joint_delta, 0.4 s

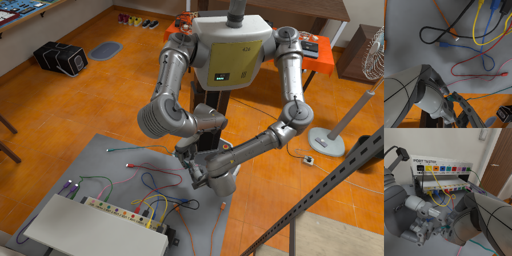R joints 89 38 -121 137 -131 103 30, 412 -249 115, 44 6 -90, 26 -96 7, 0, tips 17 41 133, 17 63 136, 7 49 68, -11 46 60. L joints 81 2 -84 65 125 -74 85, 419 -244 114, -93 -31 -18, -18 -4 98, 6, tips 17 -35 122, 18 -68 124, 7 -47 80, -11 -44 71. Torso joints 771. Base. Camera 879 -369 923, -63 17 -76, 21 98 4

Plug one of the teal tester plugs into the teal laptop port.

Rt504517494i503482493r500500500 L500497500500499502502496t500497499i500504499m500500500r500500500 B500500500
